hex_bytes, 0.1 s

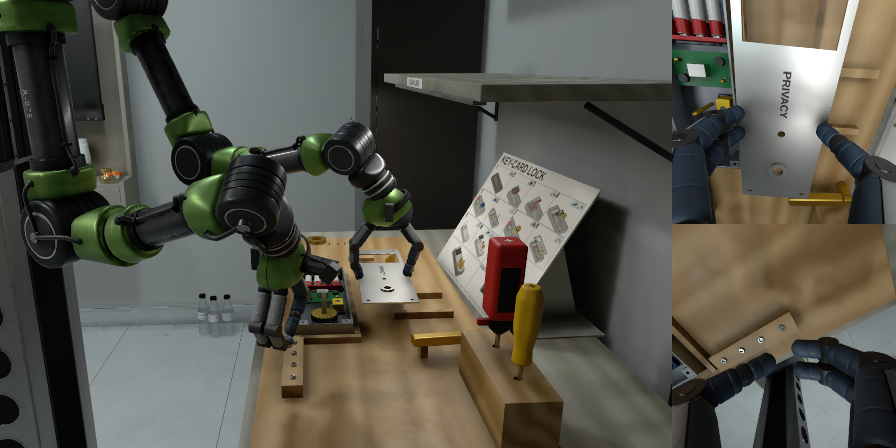R -72 371 722, 0 100 1, -38 1 -93, 14, tips 0 -16 129, 12 15 131, -12 15 131. L 89 366 995, -2 100 0, 100 2 2, 73, tips 0 42 145, 12 -48 147, -12 -48 147. Base. Camera 465, 0 27 96, 100 0 0

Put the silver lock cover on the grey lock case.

800800800800800800E268008008008008008008008008008047077E2800800800898800800800800800800800800800800800800
